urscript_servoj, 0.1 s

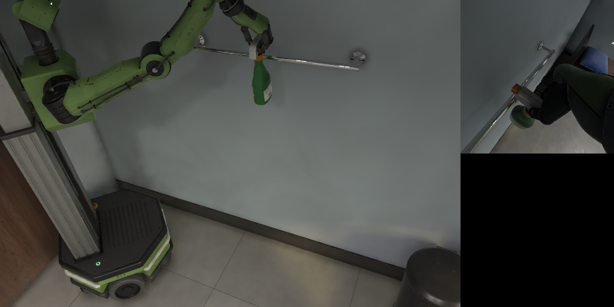R joints 104 15 35 -106 24, 686 -305 1150, 5 30 -95, 83 -54 -13, 19, tips 16 33 123, 22 68 125, 5 65 124, -12 63 121. Torso joints 500. Camera 299 -1367 1684, 18 74 -65, 94 -32 -11
servoj([1.8183, 0.2567, 0.6141, -1.8494, 0.4236])
rq_move(205)
set_thumb([0.016, 0.033, 0.123])
set_index([0.022, 0.068, 0.125])
set_middle([0.005, 0.065, 0.124])
set_ring([-0.012, 0.063, 0.121])
set_torso([0.500])

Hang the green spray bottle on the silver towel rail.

servoj([1.8669, 0.2387, 0.5017, -1.7811, 0.4473])
rq_move(244)
set_thumb([0.019, 0.068, 0.106])
set_index([0.020, 0.047, 0.118])
set_middle([0.005, 0.050, 0.117])
set_ring([-0.012, 0.059, 0.120])
set_torso([0.496])
